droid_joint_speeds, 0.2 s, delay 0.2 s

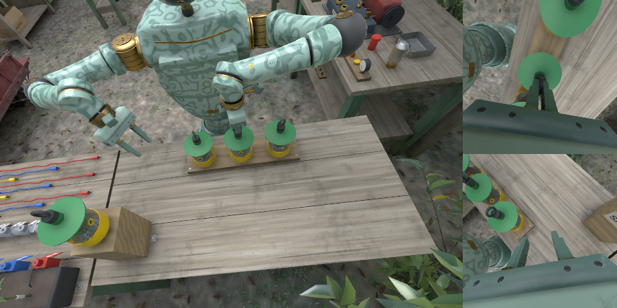R joints 98 67 -69 128 128 -92 -150, 432 -201 1059, 23 41 -88, 87 -50 0, 46. L joints 123 33 -102 125 135 -95 35, 376 101 1009, 0 0 -100, 99 14 0, 6. Torso joints 278. Base. Camera 814 117 1581, -51 -7 -86, 8 99 -12

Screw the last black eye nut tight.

[0.00, 0.00, 0.00, 0.00, 0.00, 0.00, 0.00, 0.58, -0.37, 0.02, 0.39, -0.01, 0.06, -0.44, -1.77, 0.97, 0.000, 0.000, 0.000, 0.00]
